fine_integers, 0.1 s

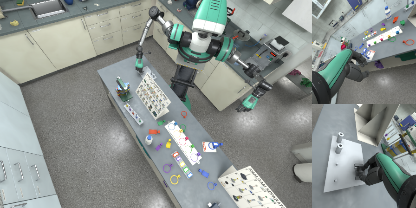R 153 -463 31, 1 0 -100, 94 33 1, 4, tips 15 33 124, 16 61 126, 6 43 74, -10 40 66, -21 39 60. L 467 401 321, 0 0 -100, -92 39 0, 18, tips 15 -31 124, 23 -64 125, 6 -63 125, -10 -40 66, -22 -39 59. Base. Camera 1100 -163 1214, -46 -3 -88, -27 96 10
15307,-46334,3090,18090,25606,34,419,1519,3291,12392,1585,6072,12571,632,4348,7399,-979,3979,6591,-2125,3926,5979,46726,40131,32149,-17370,26159,14,1787,1507,-3064,12413,2330,-6368,12548,636,-6334,12517,-972,-4021,6609,-2154,-3892,5930,0,0,0

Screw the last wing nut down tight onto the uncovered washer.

15316,-46346,3115,18092,25602,25,0,1519,3591,12492,1585,5572,12571,619,4379,7385,-985,3972,6584,-2137,3974,5979,46746,40127,32145,-17371,26158,16,1791,1507,-2994,12415,2367,-6398,12549,636,-6327,12520,-975,-4029,6589,-2106,-3922,5937,0,0,0
